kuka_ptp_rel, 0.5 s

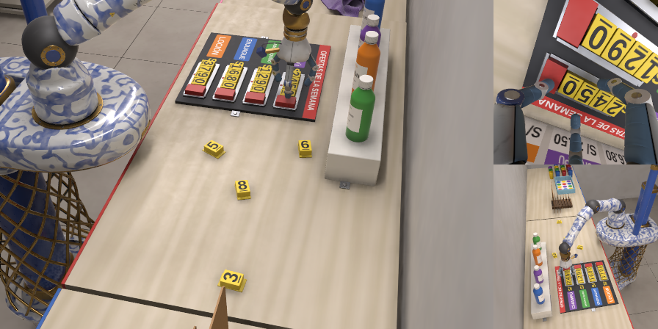R joints -33 60 8 67 -9 55 -46, 528 356 48, -1 -1 -100, 3 100 -1, 75, tips 0 -45 147, 40 23 147, -39 22 147. Torso joints 583. Base. Camera 690 -927 945, -16 71 -68, 98 22 0

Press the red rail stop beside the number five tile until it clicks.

PTP_REL {A1 -0.06, A2 2.69, A3 -0.14, A4 -1.11, A5 -0.23, A6 -1.47, A7 -0.01}
GRIP(74.7)
